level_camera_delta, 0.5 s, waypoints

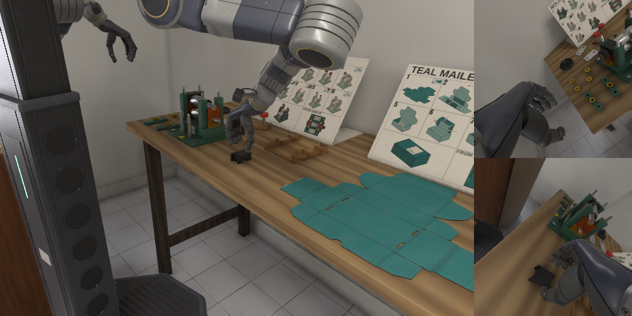R 11 355 899, 0 100 0, -66 0 75, 50, tips 15 15 124, 21 79 125, 4 79 125, -13 79 121, -28 82 109. L -423 168 1272, 0 100 0, -83 0 -56, 44, tips 15 -17 124, 21 -76 126, 4 -76 125, -13 -77 122, -28 -79 109. Base. Camera 411, 0 41 91, 100 0 0

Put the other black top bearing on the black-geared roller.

R500528500500500500501t500500500i500500500m500500500r500500500l500500500 L500500500500500500501t500500500m500500500l500500500 B500500500
